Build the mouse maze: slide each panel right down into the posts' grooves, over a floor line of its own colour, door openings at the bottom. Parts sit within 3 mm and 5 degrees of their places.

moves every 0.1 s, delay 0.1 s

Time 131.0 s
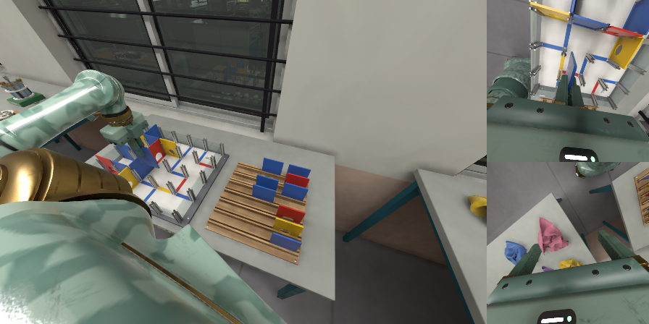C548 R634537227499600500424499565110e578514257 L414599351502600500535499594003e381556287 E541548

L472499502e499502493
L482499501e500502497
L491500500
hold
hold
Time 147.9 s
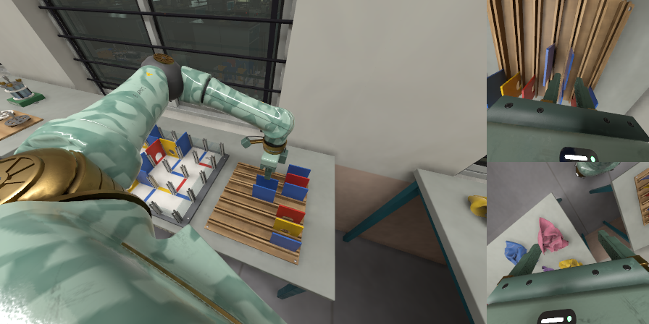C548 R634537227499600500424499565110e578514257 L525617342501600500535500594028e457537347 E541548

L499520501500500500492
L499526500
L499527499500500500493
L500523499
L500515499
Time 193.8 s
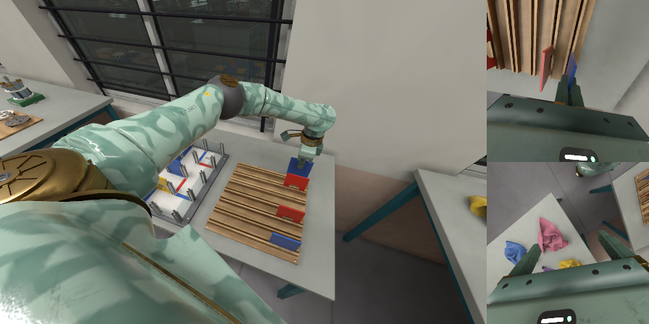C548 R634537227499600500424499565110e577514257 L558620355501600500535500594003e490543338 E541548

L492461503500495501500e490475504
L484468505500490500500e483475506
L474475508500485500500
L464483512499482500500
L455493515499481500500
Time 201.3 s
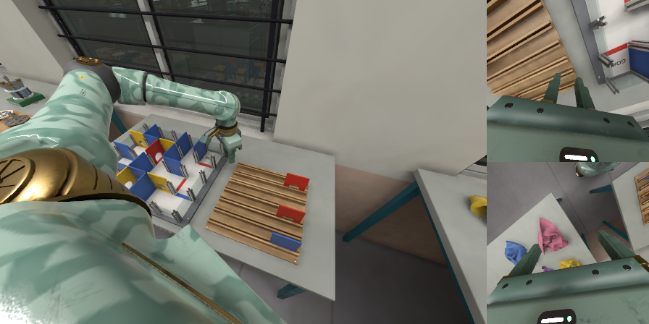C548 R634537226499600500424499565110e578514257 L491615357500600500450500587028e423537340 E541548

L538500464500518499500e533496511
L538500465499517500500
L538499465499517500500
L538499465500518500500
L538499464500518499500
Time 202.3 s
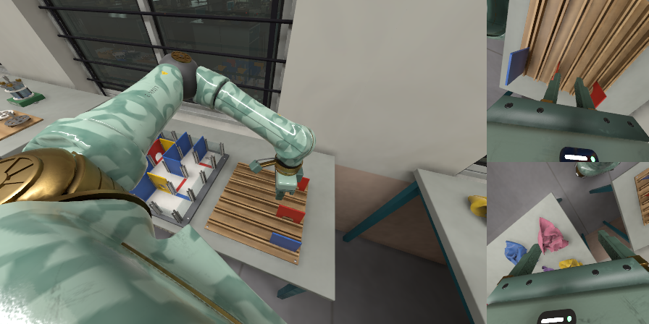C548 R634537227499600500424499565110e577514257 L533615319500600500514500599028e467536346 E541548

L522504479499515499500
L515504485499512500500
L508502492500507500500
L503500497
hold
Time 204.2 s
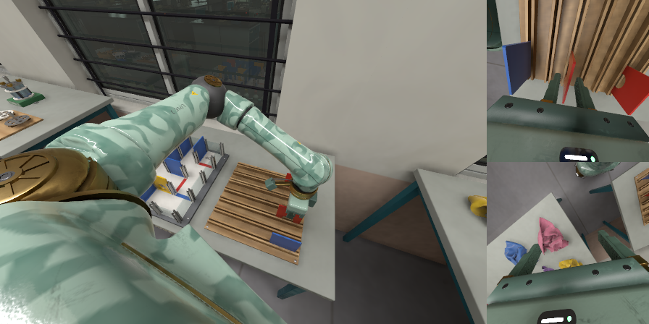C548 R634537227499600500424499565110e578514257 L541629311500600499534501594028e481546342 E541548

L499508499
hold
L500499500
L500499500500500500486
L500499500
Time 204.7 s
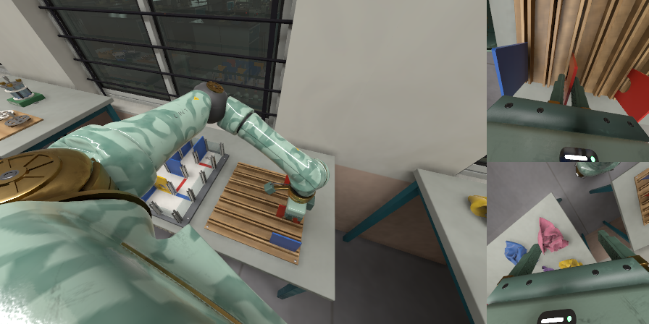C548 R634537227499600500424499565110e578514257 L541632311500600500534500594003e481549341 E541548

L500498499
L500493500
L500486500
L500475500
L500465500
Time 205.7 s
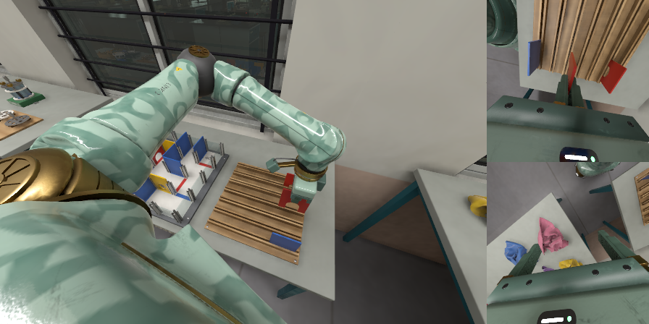C548 R634537227499600500424499565110e577514257 L539607312501600500531500595003e478533343 E541548

L470479511500483500500
L460489515500481501500
L453496517500481501500
L450500518499481500500
L449501518499480500500
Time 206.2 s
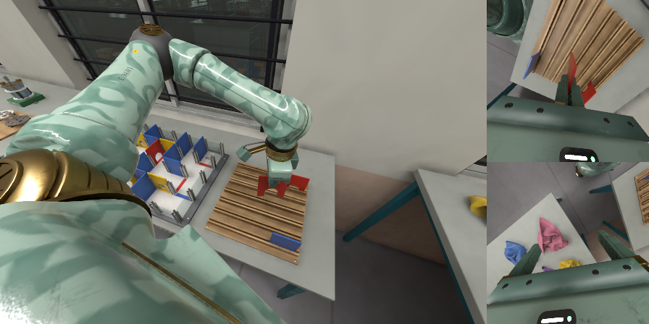C548 R634537227499600500424499565110e578514257 L520599319501600500500500600003e458525346 E541548

L449500518500480501500
L450500518500481501500
L450500518500481501500
L450501518500480501500
L450501518500480501500
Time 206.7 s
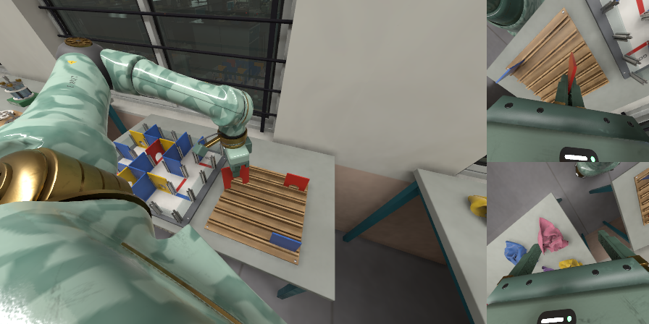C548 R634537227499600500424499565110e578514257 L494599329502600499465501593003e425529340 E541548

L449501519500481501500
L449500519500481501500
L450500519500480501500
L450500519501480501500e465526460
L449501519501481501500e470525460
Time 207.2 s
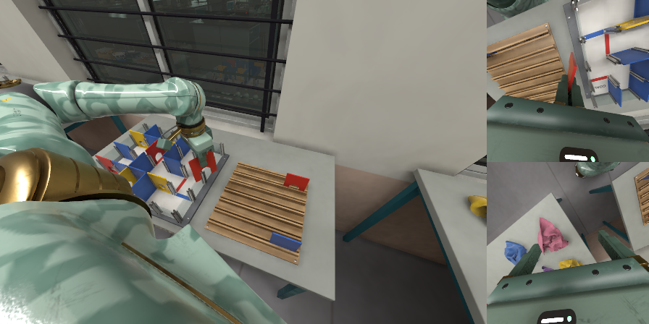C548 R634537227499600500424499565110e578514257 L467599339502600499434502575003e398541322 E541548

L449501519500481501500e478521464
L450501519500480502500e482516468
L456500517500480502500e488513475
L463500514500481501500
L473500510500485501500
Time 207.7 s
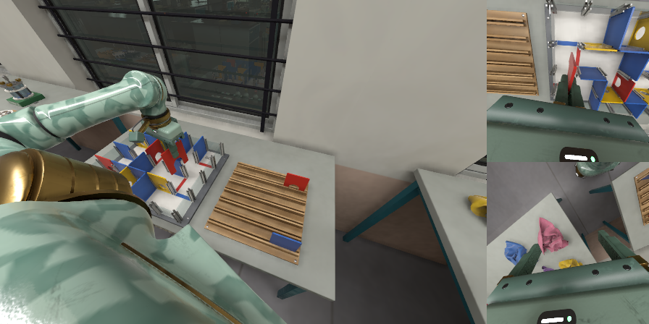C548 R634537227499600500424499565110e578514257 L443599349502600500412502547003e386552304 E541548

L482500506500490501500
L491500503500495501500
hold
hold
hold
L499504499
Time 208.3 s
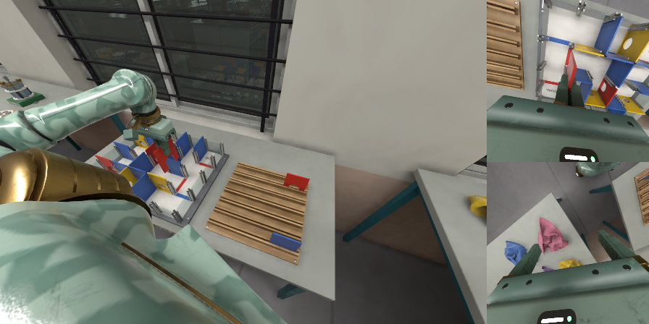C548 R634537227499600500424499565110e578514257 L436599351501600500406501535003e385553300 E541548

L497510499
L498516499
L499521500e501508498
L500522500e501511497
L500522500
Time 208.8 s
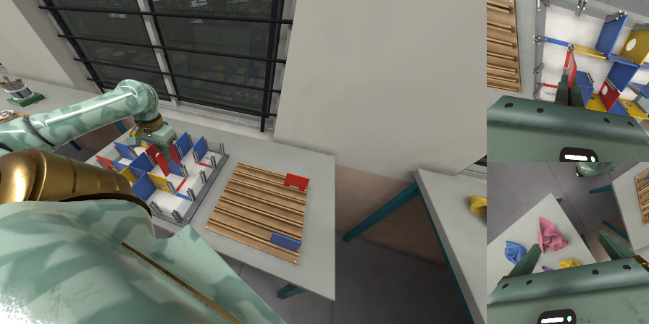C548 R634537227499600500424499565110e578514257 L435606351501600499406501535003e385555299 E541548

L499521499
L499522499
L500525499
L500529499e501492506
L500529499e501487509
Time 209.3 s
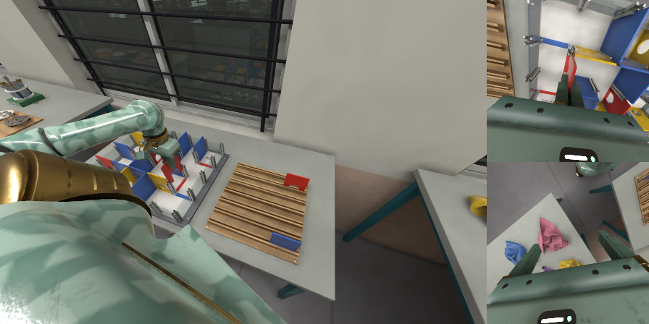C548 R634537227499600500424499565110e578514257 L435619351501600500406501535003e385558299 E541548

L499527499e503489511
L499520499e502492508
L499513499e502495506
L499506499e501496504
Le500498501
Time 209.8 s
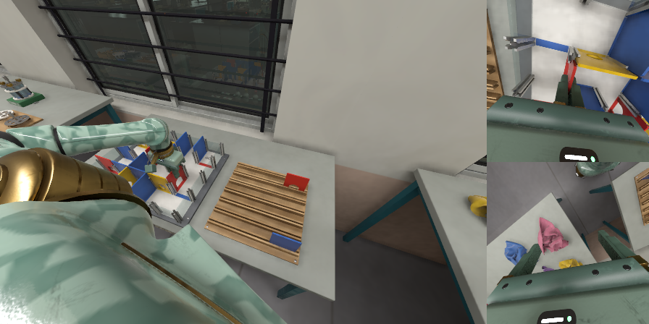C548 R634537227499600500424499565110e577514257 L435631351501600500406501535003e386552303 E541548

hold
hold
L499501499500500501525
hold
hold
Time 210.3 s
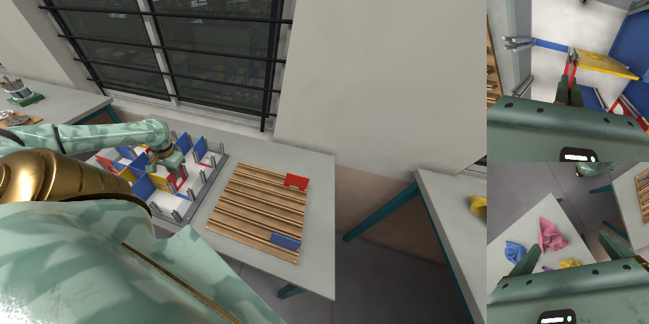C548 R634537227499600500424499565110e577514257 L435632351500600500406500535021e386552304 E541548

hold
L501497500
L501489500
L500480500e497492497
L500472500e496492495
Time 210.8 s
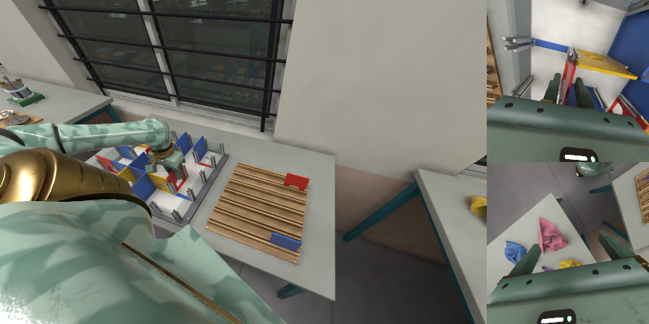C548 R634537227499600500424499565110e578514257 L435630351500600500406500535028e386551303 E541548

L501468499e496495494
L505471499500503500500
L511479499500507500500
L521489499500512500500
L531496499500516500500
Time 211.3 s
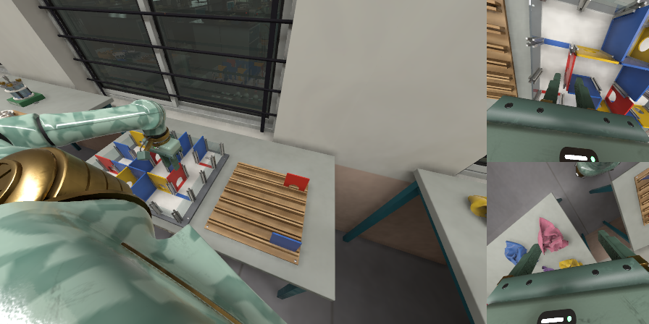C548 R634537227499600500424499565110e578514257 L438616351500600500408500540028e385548302 E541548

L540499498500517500500
L546499497500517500500
L550499497500517500500
L550500497499518500500
L550500497499518499500
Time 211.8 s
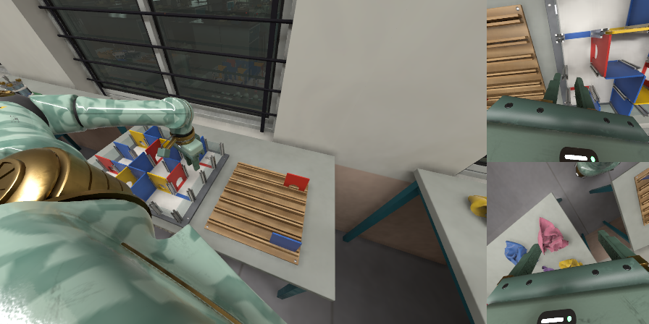C548 R634537227499600500424499565110e578514257 L459615350500600500425500566028e396543320 E541548

L549500497500517499500
L550499497500517499500
L550499497500517499500
L550499497500518499500
L550499497500518499500
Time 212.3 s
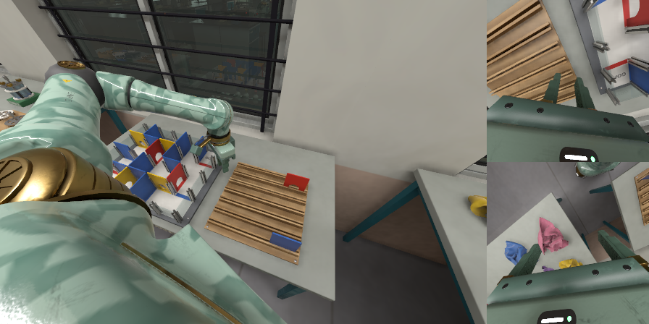C548 R634537227499600500424499565110e578514257 L487615348500600499450500586028e418537338 E541548

L550499497500517500500e550494517
L550500498501517500500e551495513
L550500498501518499500e549498509
L549499497500518499500
L549499497500517499500
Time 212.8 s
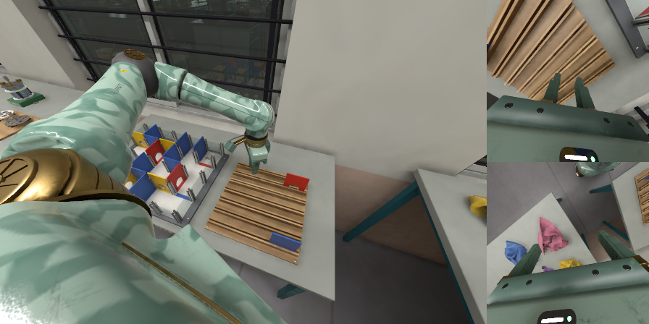C548 R634537227499600500424499565110e577514257 L514615346500600500481500598028e446535346 E541548

L550500498500517500500
L550501498500517500500
L549502498500518499500
L543504498501518499500
L535506498501517499500
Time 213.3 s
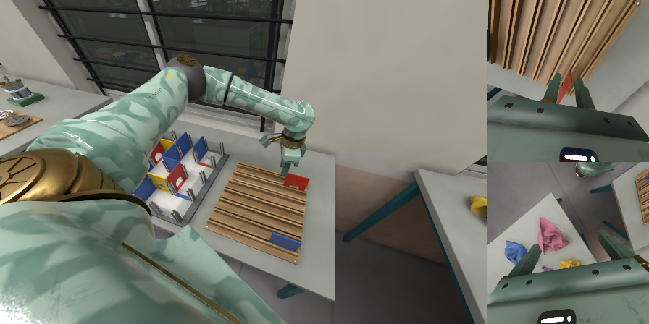C548 R634537226499600500424499565110e577514257 L541615345500600499514501599028e472538345 E541548

L524505499501513499500
L514503500501509499500
L506501501
L501500501500501500500
L499500501
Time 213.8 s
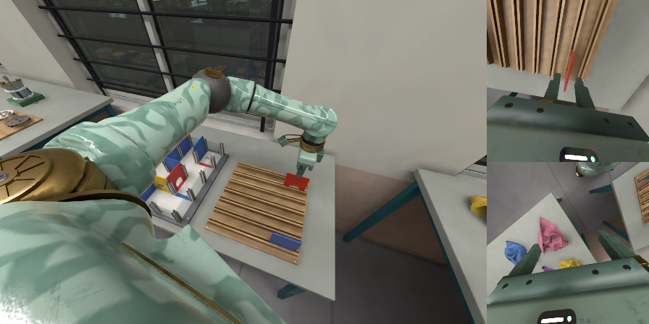C548 R634537227499600500424499565110e577514257 L553618344500600500534500594028e483543341 E541548

hold
L500501500
L500509500
L500518500500501500492
L500525500
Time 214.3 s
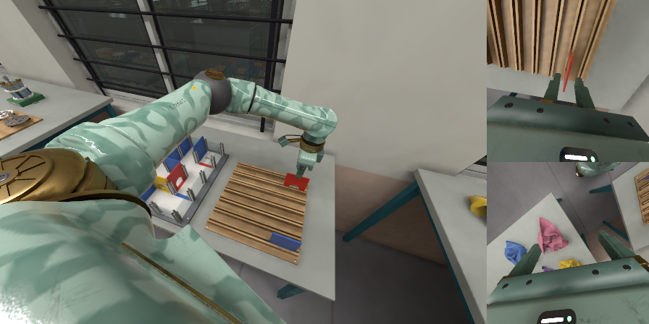C548 R634537227499600500424499565110e577514257 L553619344500600500534500594028e484544341 E541548

L500526500500500500491
L500522499
L499515499
L499507499
hold
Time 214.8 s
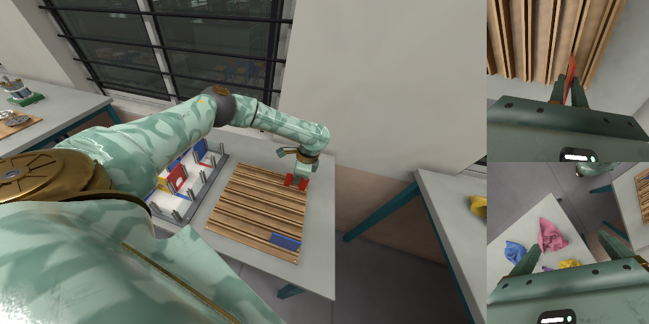C548 R634537226499600500424499565110e577514257 L553631344500600499535501594014e485551340 E541548

L500499500
L500499500500500500486
hold
hold
hold
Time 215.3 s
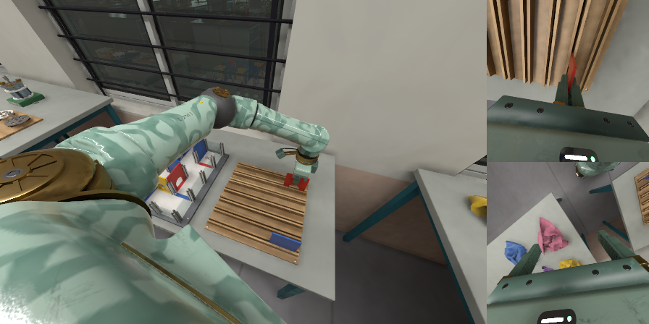C548 R634537226499600500424499565110e577514257 L553632344500600499535501594003e486552339 E541548

hold
L500493500
L500485500
L500474500e497482503
L499466500e496477504
L500459500500500500500e495474504
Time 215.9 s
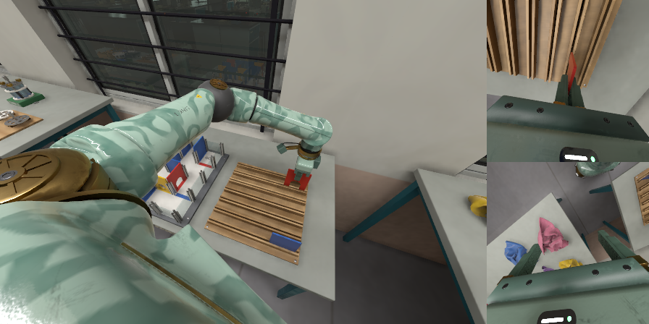C548 R634537227499600500424499565110e577514257 L553624344500600499535500594003e485548340 E541548

L499456500
L494458502
L488463504
L479472507
L470480510
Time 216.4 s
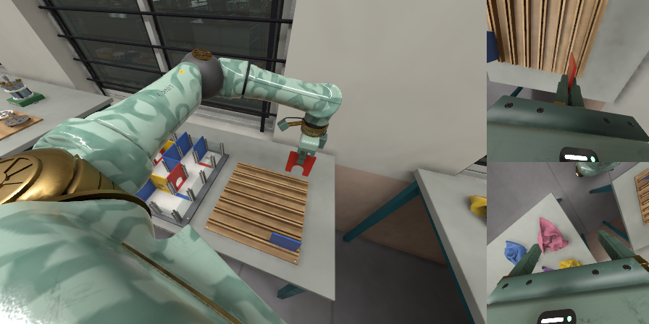C548 R634537226499600500424499565110e577514257 L550603345500600500535500594003e480534343 E541548

L459489514
L452496516
L449499517
L448500518
L449500518
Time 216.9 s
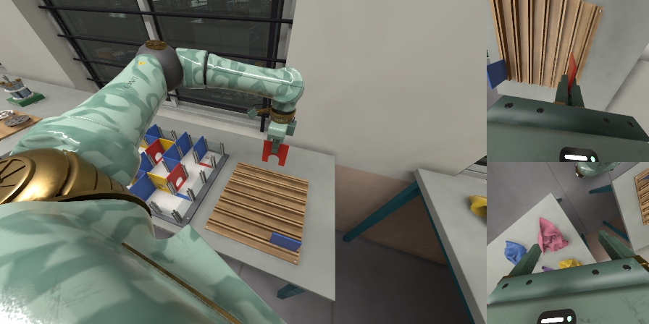C548 R634537226499600500424499565110e578514257 L526599354501600500535500594003e458532346 E541548

L449500518
L449500517
L449500517
L450500517500500500500e458503487
L450500517e460503485
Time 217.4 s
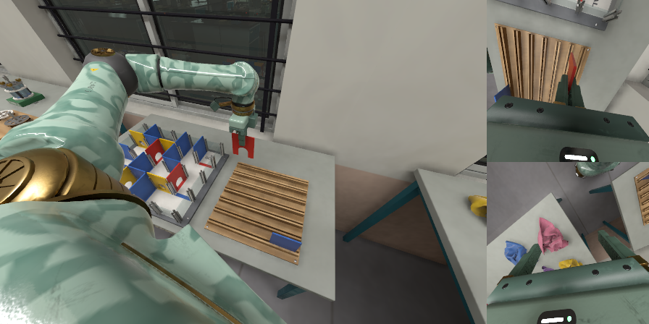C548 R634537226499600500424499565110e578514257 L499599364501600500535500594003e432534343 E541548

L450499518e464504484
L449499518e465505482
L450499517
L450500517
L457500515
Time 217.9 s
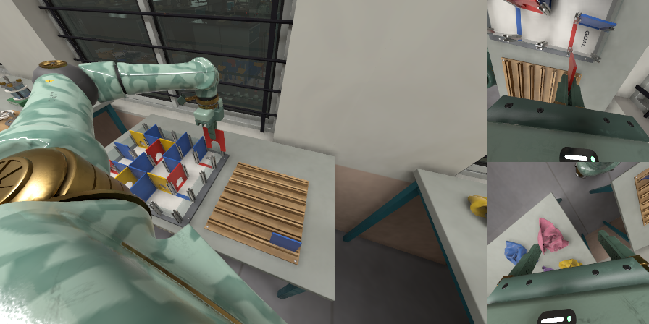C548 R634537227499600500424499565110e578514257 L472599373501600500535500594003e413537334 E541548

L465499513
L475499509
L484499505
L493499502
L498500500501500500500
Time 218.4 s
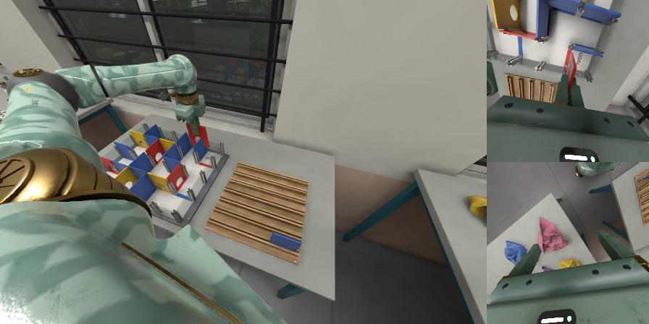C548 R634537227499600500424499565110e578514257 L457599379501600500535500594003e405539329 E541548

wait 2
L500499500
hold
L501501500
L502506499
L502513499
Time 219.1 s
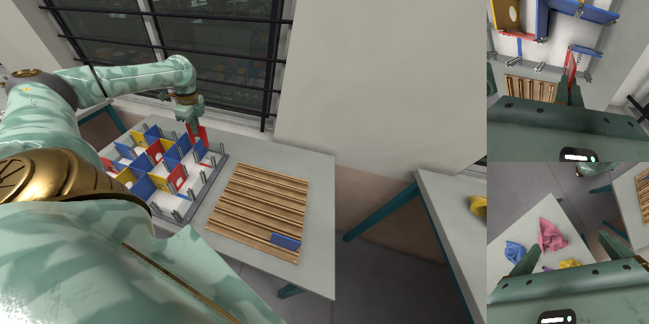C548 R634537227499600500424499565110e578514257 L457599379501600501535499594003e405539329 E541548

L501519499
L500522500
L500522500500500500500
L499521500
L499521500
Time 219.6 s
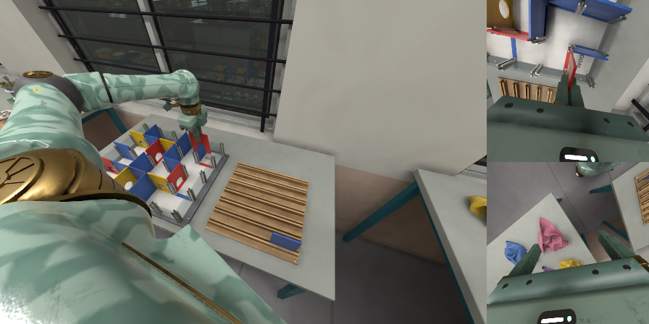C548 R634537227499600500424499565110e578514257 L458610379501600500535499594003e406540330 E541548

L500523499500500500500
L500527499
L500529499
L499529499
L499524499
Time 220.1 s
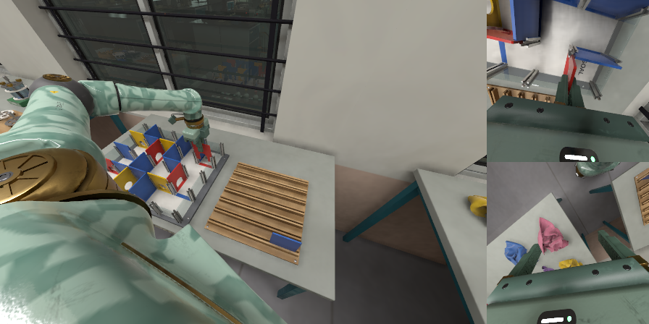C548 R634537227499600500424499565110e578514257 L458624379500600500535500594003e409542332 E541548

L500516499
L499509499e505499504
hold
hold
hold
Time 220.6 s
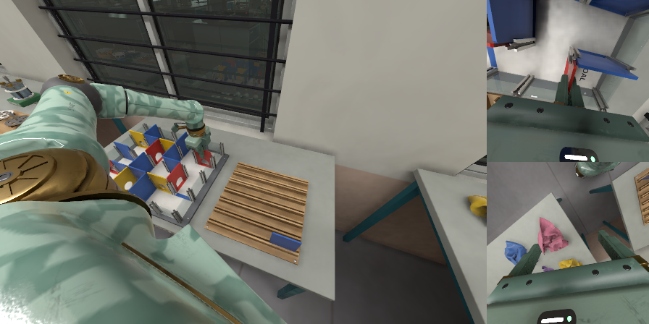C548 R634537227499600500424499565110e577514257 L458631379500600501535499594003e411543334 E541548

hold
L499501499500500500525
hold
hold
hold
L501494500
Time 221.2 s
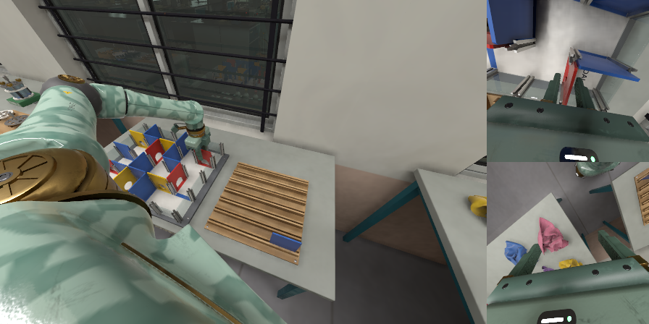C548 R634537227499600500424499565110e578514257 L458632379500600501535499594028e412543333 E541548

L501485500
L500475500
L499469500
L502469497
L506475493
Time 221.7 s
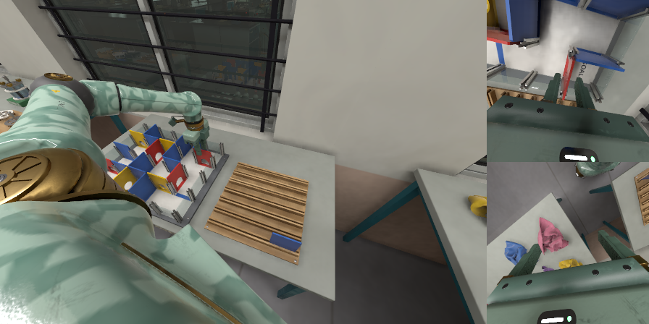C548 R634537227499600500424499565110e578514257 L458622379501600501535499594028e409541332 E541548

L512484486
L518493479
L525498470
L531500462
L535500458
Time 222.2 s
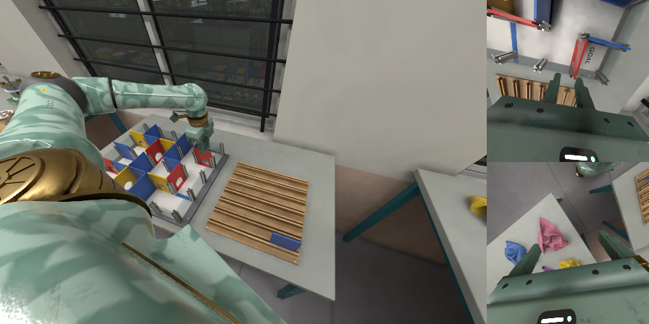C548 R634537227499600500424499565110e578514257 L466615370500600501535499594028e407540331 E541548

L536500457
L535499458e517497512
L535499458499500499500e523496514
L536499457e528496516
L536500457
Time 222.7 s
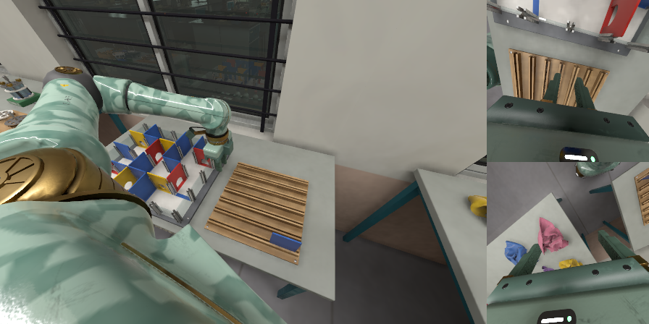C548 R634537227499600500424499565110e578514257 L484615347500600501535499594028e416540336 E541548

L536500457
L535500457
L535499458
L535499458
L535500457
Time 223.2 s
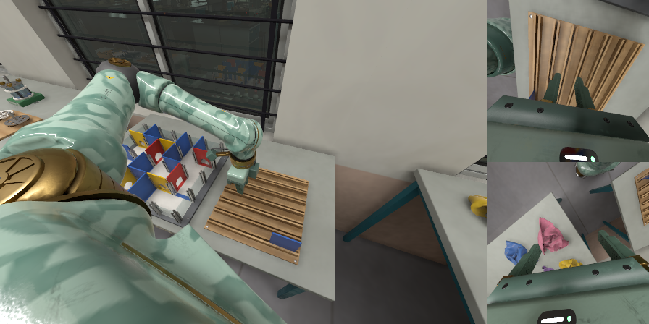C548 R634537227499600500424499565110e578514257 L503615324500600501535500594028e437539345 E541548

L536500458
L536500458
L535500458
L533502461
L528504467
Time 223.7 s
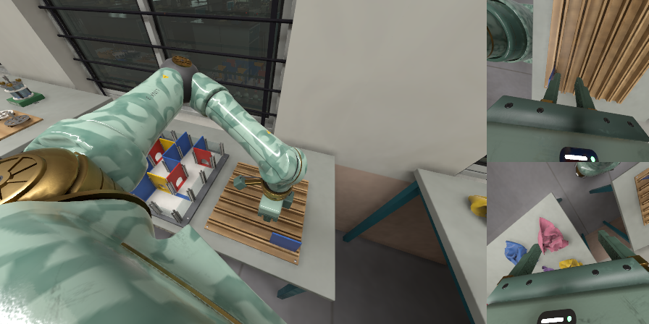C548 R634537227499600500424499565110e577514257 L522615301500600500535500594028e470538345 E541548

L521504475
L514503483
L508501490
hold
hold
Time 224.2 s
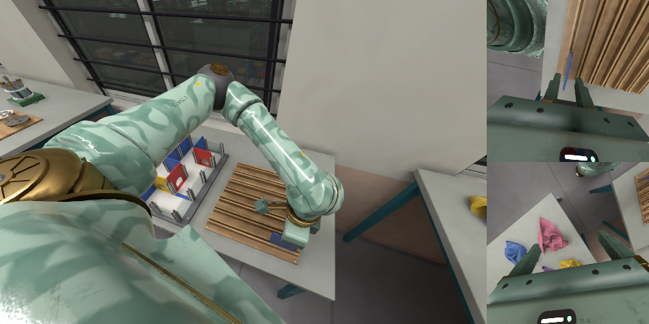C548 R634537227499600500424499565110e577514257 L533617289500600500535500594028e487540340 E541548

L499500500499500500500
L500500500
hold
hold
L499509500
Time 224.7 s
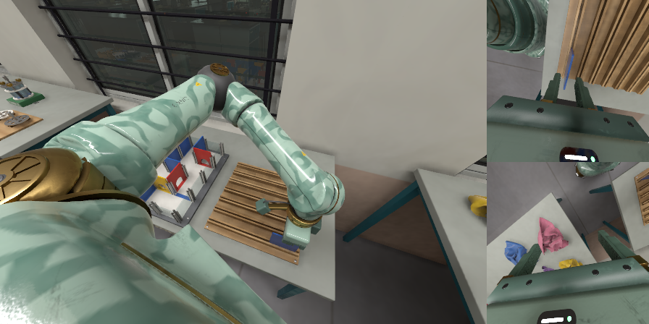C548 R634537227499600500424499565110e577514257 L533617289500600499535501594028e486540340 E541548

L499520500500500500492
L499527500
L499529500500500500488
L499524500
L499516500
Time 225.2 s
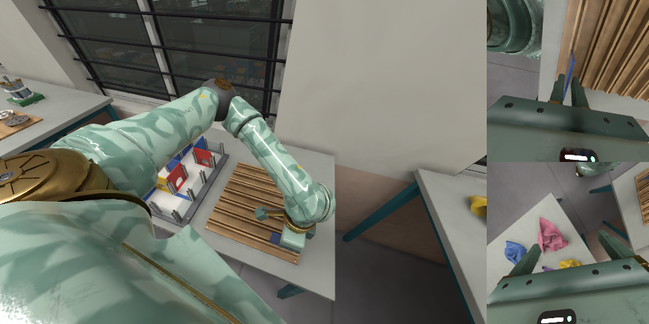C548 R634537226499600500424499565110e577514257 L533628289499600499535501594014e487548339 E541548

L499507500
hold
hold
L500500499501500499486
hold
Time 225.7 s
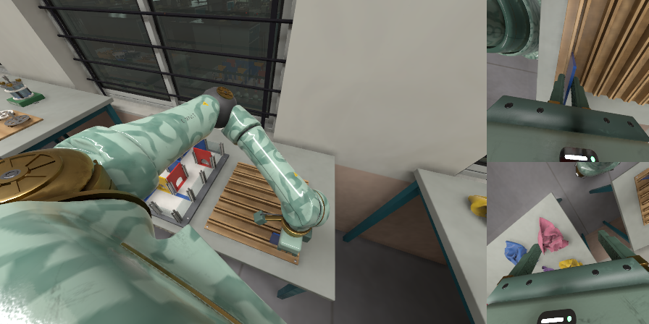C548 R634537226499600500424499565110e577514257 L533632289500600499534501594014e487551339 E541548

L500500500500500500500
L500499500
hold
hold
hold
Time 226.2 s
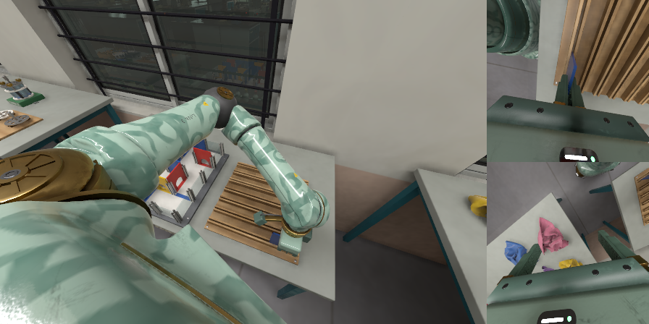C548 R634537227499600500424499565110e577514257 L533632289500600499534501594003e487551339 E541548

hold
L499496500
L499490500
L500481500
L500470500
L500462500
L500457500
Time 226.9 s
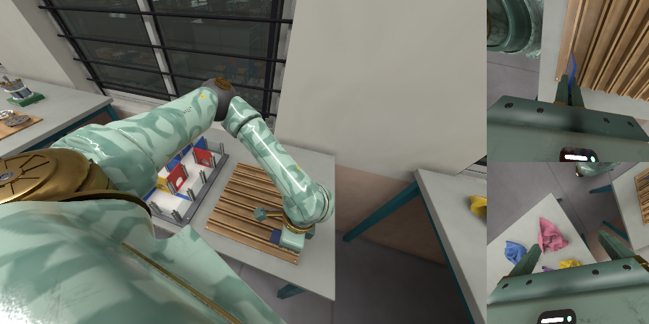C548 R634537226499600500424499565110e577514257 L533624289500600500534500594003e486545340 E541548

L498457502
L496460506
L491468513
L484476520
L478484528
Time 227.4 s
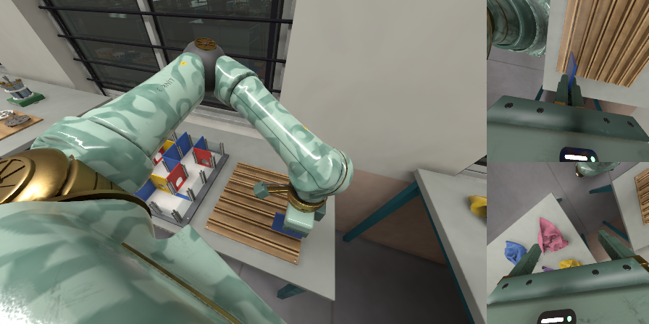C548 R634537227499600500424499565110e577514257 L531603292500600499535500594003e481529342 E541548

L472493533
L467498536
L464500535
L462501533
L461500531
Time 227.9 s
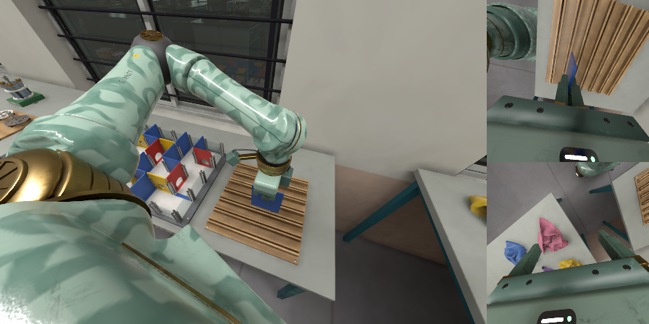C548 R634537226499600500424499565110e577514257 L516599309501600499535501594003e454528346 E541548

L459500529
L457500527
L456500525
L455500523
L454500520
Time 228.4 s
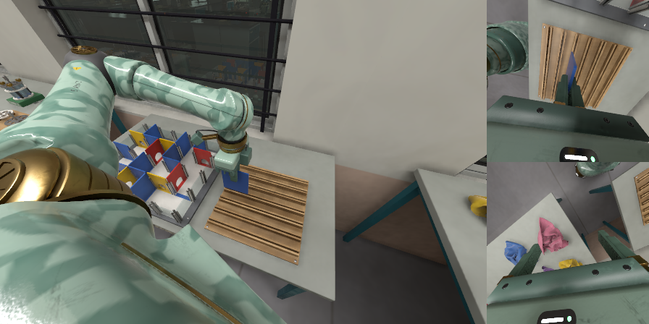C548 R634537226499600500424499565110e578514257 L494599325501600499535500594003e423533340 E541548

L452500517
L451500514
L451500512
L450500510
L450500508
